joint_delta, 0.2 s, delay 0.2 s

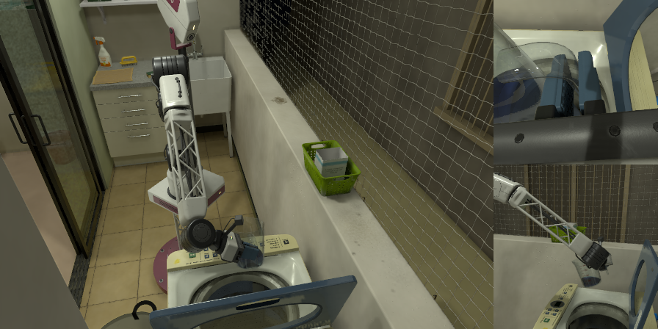R joints 42 10 28 87 74 66 41, 785 -466 1093, 73 53 -44, 67 -67 31, 9. Camera 1186 -1083 1955, -46 68 -58, 83 56 -1

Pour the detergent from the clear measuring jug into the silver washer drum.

R527552513431559469358497
